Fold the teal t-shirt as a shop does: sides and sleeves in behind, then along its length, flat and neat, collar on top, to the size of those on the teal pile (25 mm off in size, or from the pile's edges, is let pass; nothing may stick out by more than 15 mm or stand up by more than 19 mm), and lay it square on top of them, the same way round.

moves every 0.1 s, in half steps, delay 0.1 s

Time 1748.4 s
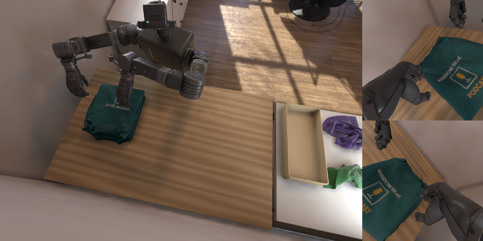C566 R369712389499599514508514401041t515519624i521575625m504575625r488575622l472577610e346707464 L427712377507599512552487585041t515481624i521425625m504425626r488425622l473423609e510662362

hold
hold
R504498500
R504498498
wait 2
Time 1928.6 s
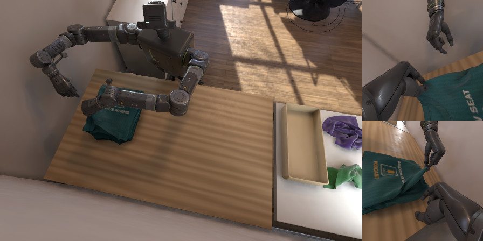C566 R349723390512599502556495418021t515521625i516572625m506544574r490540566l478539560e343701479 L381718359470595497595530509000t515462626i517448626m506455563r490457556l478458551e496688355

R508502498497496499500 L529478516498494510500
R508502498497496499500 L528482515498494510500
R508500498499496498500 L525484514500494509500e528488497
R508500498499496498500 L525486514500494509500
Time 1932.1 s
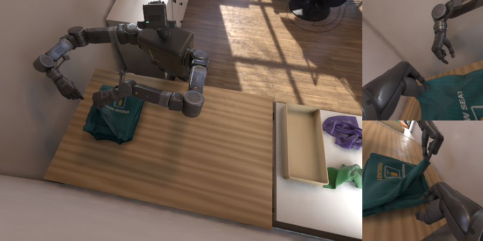C566 R355727387515599499566489425020t515522625i515571625m506544574r490540566l478539560e343704476 L392711365457590492588544517000t515462626i517448626m506455563r490457556l478458551e511685352

R530518493494486497500
R533520494494486497500
R533518494494486497500
R530518493494486497500
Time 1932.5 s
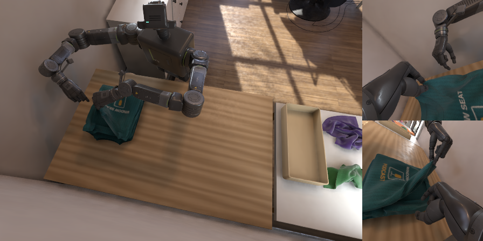C566 R360731386517598496572485432020t515522625i515571625m506544574r490540566l478539560e343707475 L392711364457590492588544517000t515462626i517448626m506455563r490457556l478458551e511685352

R528516494495486496500
R525514496496488497500
R519510497497492499500e501502493
R512504498497496499500e501498497
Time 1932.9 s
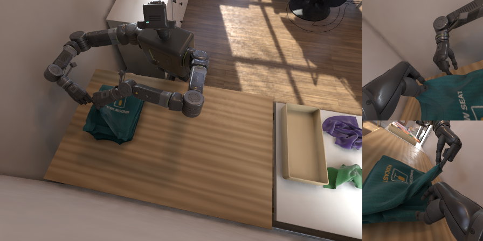C566 R366735384520598494578480441020t515522625i515571625m506544574r490540566l478539560e344709473 L392711364457590492588544517000t515462626i517448626m506455563r490457556l478458551e511685352

hold
hold
hold
hold
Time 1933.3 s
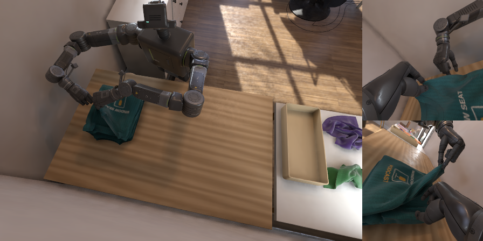C566 R367736384521598493579479442020t515522625i515571625m506544574r490540566l478539560e344709473 L392711365457590492588544517000t515462626i517448626m506455563r490457556l478458551e511685352

hold
R504500500502498504500t500503500i500498500 L505498502
R508504498501496506500t500508499i501493499m500500499r500501498l501500499 L506496503
R510508497500494509500t500503500i500498500m500499500r500501500l501500500 L508496502
R512512498501492511500t500499500m500500501 L508496502499500503500
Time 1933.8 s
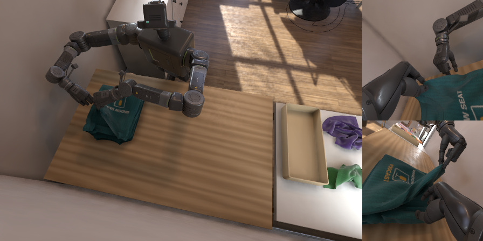C566 R368737384519598494580481443016t515525624i515569625m506544574r490540566l479539559e344709472 L393711365457590492588544517000t515462626i517448626m506455563r490457556l478458551e512685352

R512516498501492511500m500500501r500500501 L508496502
R512520498500492513500 L510498502
R511522499500492513500 L510496502499500503500
R511522499502490512500 L509496504
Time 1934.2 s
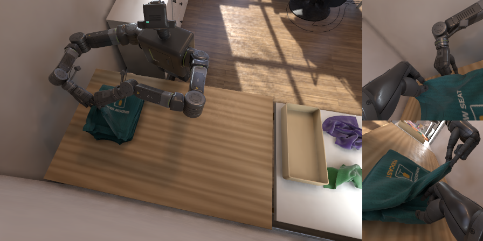C566 R369741383511599496585488448017t515525624i515569625m506543574r490541566l479539560e344709470 L394711365456589492588545517000t515462626i517448626m506455563r490457556l478458551e513685352

R511524499503490510500 L509496504
R511524499502492508500 L508498502501500502500
R507522501503494505500 L508498502
R506516499503496505500 L506498503499500503500
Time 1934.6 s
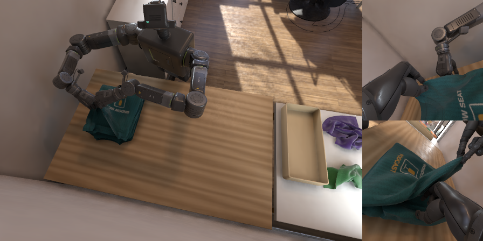C566 R371746383504600498589496454017t515524624i515569625m506543574r490540566l479539560e345710468 L395711365455589492587546517000t515462626i517448626m506455563r490457556l478458551e514686351

R504508500 L505496502
hold
hold
hold
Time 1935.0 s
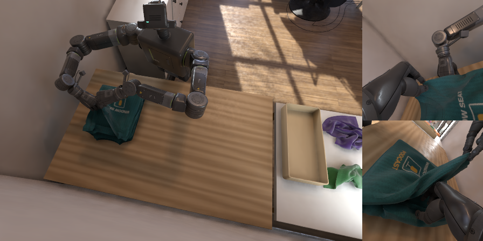C566 R371749383501600499589498455017t515524624i515569625m506543574r490540566l479539560e345711467 L396711366454588491587547516000t515462626i517448626m506455563r490457556l478458551e515686351

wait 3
Rt500501500
hold
Rt500504500i500498500
Rt500505500i500495500
Rt500505500
R503498501500498500500t500506500i500495500
Ri500495500
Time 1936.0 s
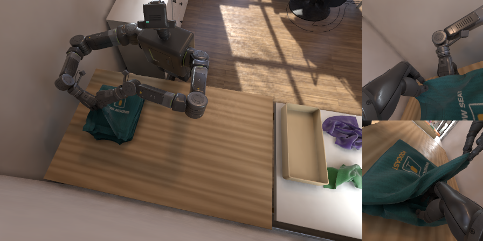C566 R371749383501600499589498455012t515527625i515565625m506543574r490540566l479539560e345711467 L396711366454588491587547516000t515462626i517448626m506455563r490457556l478458551e515686351

Rt500506500i500495500
Rt500506500i501495500
Rt500507499i501495500
Rt500507499i501495500
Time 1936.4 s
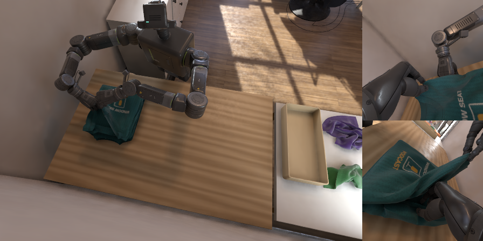C566 R371749383501600499590498456005t515531625i516560626m506543574r490540566l479539560e345711467 L396711366454588491587547516000t515462626i517448626m506455563r490457556l478458551e515686351

Rt500507499i500495500
Ri500495500
Rt500505500i500495500
Rt500505500i501494499
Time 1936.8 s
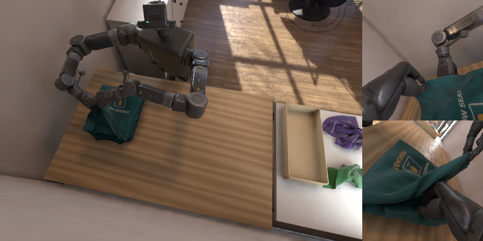C566 R371749383501600499590498456000t515538625i516554626m506543574r490540566l479539560e345711467 L396711366454588491587547516000t515462626i517448626m506455563r490457556l478458551e515686351

Rt500506500i501493498
Ri501496499
Rt501509497i502491497m500500498r500500498l500500499
Rt501512495i502487495m500500497r500500497l500500497
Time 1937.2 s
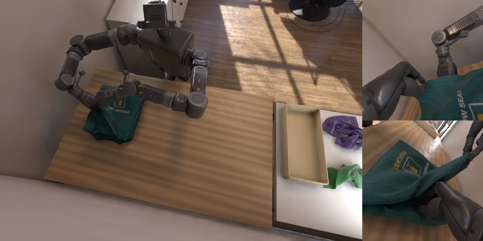C566 R371749383502600499590498456000t515538626i516553626m506543574r490540566l479539560e345711467 L396711366454588491587547516000t515462626i517448626m506455563r490457556l478458551e515686351

Rm500500497
Ri502488496m500500497r500500497l501500497
Rt501513496m500500497r500500497l501501497
Rm500500497
